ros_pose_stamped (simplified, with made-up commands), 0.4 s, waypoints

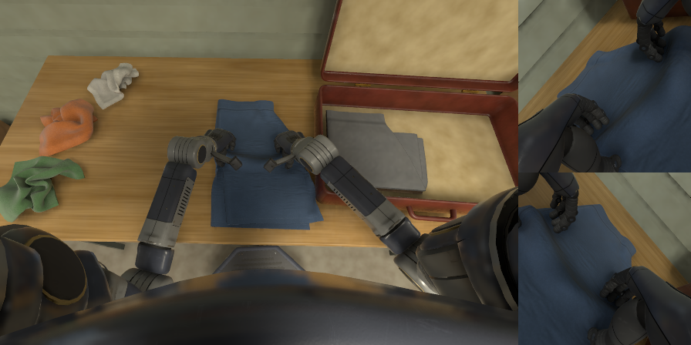R 441 -98 818, 0 0 -100, 96 29 0, 48, tips 15 14 125, 21 76 125, 4 78 125, -12 76 122, -28 78 109. L 458 82 817, 1 0 -100, -92 40 -1, 47, tips 15 -15 124, 21 -77 125, 4 -78 125, -13 -76 122, -27 -78 109. Base. Head -3 66. Camera 89 -3 1494, 41 -2 -91, -5 -100 0
right_pose: {position: {x: 0.4407, y: -0.0981, z: 0.8175}, orientation: {x: 0.596, y: 0.803, z: 0.001, w: 0.002}}
right_gripper: {position: 0.0477}
right_thumb: {thumb_x: 0.0152, thumb_y: 0.0144, thumb_z: 0.1245}
right_index: {index_x: 0.0210, index_y: 0.0765, index_z: 0.1253}
right_middle: {middle_x: 0.0040, middle_y: 0.0777, middle_z: 0.1252}
right_ring: {ring_x: -0.0124, ring_y: 0.0762, ring_z: 0.1216}
right_little: {little_x: -0.0276, little_y: 0.0782, little_z: 0.1094}
left_pose: {position: {x: 0.4576, y: 0.0821, z: 0.8175}, orientation: {x: -0.548, y: 0.837, z: -0.005, w: 0.004}}
left_gripper: {position: 0.0475}
left_thumb: {thumb_x: 0.0149, thumb_y: -0.0149, thumb_z: 0.1244}
left_index: {index_x: 0.0209, index_y: -0.0770, index_z: 0.1252}
left_middle: {middle_x: 0.0041, middle_y: -0.0778, middle_z: 0.1253}
left_ring: {ring_x: -0.0127, ring_y: -0.0763, ring_z: 0.1215}
left_little: {little_x: -0.0272, little_y: -0.0782, little_z: 0.1093}
base: {forward: 0.0000, left: 0.0000, turn_left: 0.000}
head: {pan: -0.050, tilt: 1.151}

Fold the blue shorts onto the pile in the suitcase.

right_pose: {position: {x: 0.4408, y: -0.0988, z: 0.8137}, orientation: {x: 0.596, y: 0.803, z: -0.003, w: 0.001}}
right_gripper: {position: 0.0000}
right_thumb: {thumb_x: 0.0177, thumb_y: 0.0492, thumb_z: 0.1159}
right_index: {index_x: 0.0202, index_y: 0.0571, index_z: 0.1218}
right_middle: {middle_x: 0.0042, middle_y: 0.0673, middle_z: 0.1235}
right_ring: {ring_x: -0.0124, ring_y: 0.0689, ring_z: 0.1216}
right_little: {little_x: -0.0276, little_y: 0.0709, little_z: 0.1093}
left_pose: {position: {x: 0.4568, y: 0.0830, z: 0.8125}, orientation: {x: -0.543, y: 0.840, z: -0.002, w: 0.003}}
left_gripper: {position: 0.0003}
left_thumb: {thumb_x: 0.0176, thumb_y: -0.0496, thumb_z: 0.1159}
left_index: {index_x: 0.0201, index_y: -0.0585, index_z: 0.1225}
left_middle: {middle_x: 0.0043, middle_y: -0.0676, middle_z: 0.1235}
left_ring: {ring_x: -0.0127, ring_y: -0.0689, ring_z: 0.1215}
left_little: {little_x: -0.0272, little_y: -0.0710, little_z: 0.1093}
base: {forward: 0.0001, left: -0.0001, turn_left: -0.001}
head: {pan: -0.059, tilt: 1.148}
